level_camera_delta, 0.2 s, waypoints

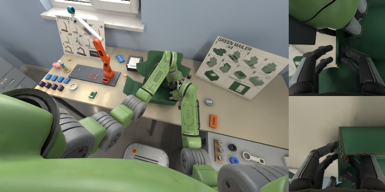R 226 698 383, 4 93 36, -99 0 12, 4, tips 19 -1 144, 18 19 143, -18 18 144, -18 -1 144. L 225 644 446, 39 92 -1, -91 39 13, 20, tips 18 18 147, 18 -18 146, -18 -18 146, -18 18 147. Base. Camera 726, 0 87 49, 100 0 0

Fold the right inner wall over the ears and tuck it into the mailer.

R500505499499500500496t500513492i500476488m499477490r500522487 L498475500500500500492t500495500i500504500m500504500r500495500 B500500500
